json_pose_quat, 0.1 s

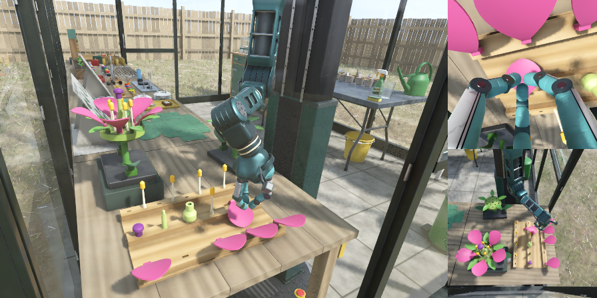R 275 204 92, -3 -10 -99, 64 -76 6, 5, tips 0 -11 152, 10 5 152, -9 5 152. Base. Camera 672 646 509, -53 -74 -41, -83 56 4
{"arm": {"position": [0.275, 0.204, 0.092], "rotation": [0.044, 0.938, 0.341, -0.030], "gripper": 0.005, "thumb": [0.000, -0.011, 0.152], "index": [0.010, 0.005, 0.152], "middle": [-0.009, 0.005, 0.152]}, "base": [0.000, 0.000, 0.000]}

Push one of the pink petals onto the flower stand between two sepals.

{"arm": {"position": [0.275, 0.204, 0.093], "rotation": [0.042, 0.939, 0.340, -0.030]}}
